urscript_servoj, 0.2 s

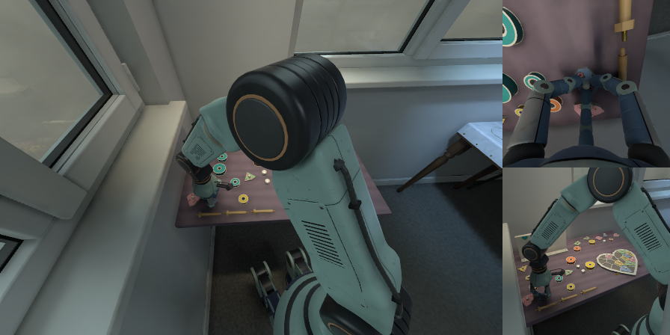R joints -28 25 106 -8 39 -86, 399 227 23, 0 0 -100, -50 86 0, 17, tips 0 -17 146, 14 8 146, -15 8 146. Torso joints 150. Base. Camera 52 184 632, 57 -21 -79, -35 -94 0
servoj([-0.4934, 0.4336, 1.8587, -0.1475, 0.6741, -1.4980])
rq_move(224)
set_thumb([0.000, -0.017, 0.146])
set_index([0.014, 0.008, 0.146])
set_middle([-0.015, 0.008, 0.146])
set_torso([0.150])
set_base([0.000, 0.000, 0.0000])

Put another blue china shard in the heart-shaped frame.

servoj([-0.4935, 0.4347, 1.8600, -0.1495, 0.6703, -1.4963])
rq_move(240)
set_thumb([0.000, -0.013, 0.146])
set_index([0.010, 0.005, 0.146])
set_middle([-0.011, 0.006, 0.146])
